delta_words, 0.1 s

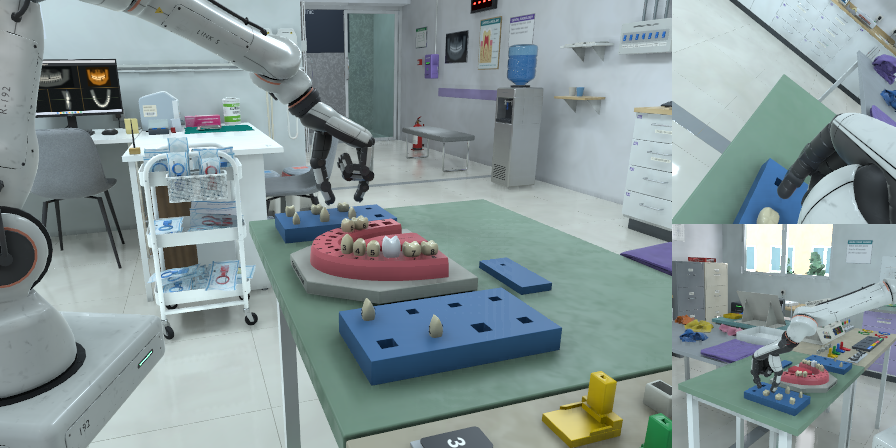R 12 237 1014, 0 100 -1, 96 0 27, 22, tips 21 37 177, 22 98 178, 9 62 105, -14 57 94, -31 56 84. Base. Camera 301, -1 28 96, 100 2 0

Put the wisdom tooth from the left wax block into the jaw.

R right 1 down 11 near 1 tipaway 0 close 6t500504500i500495500m500500500r500500499l500500500 B500500500
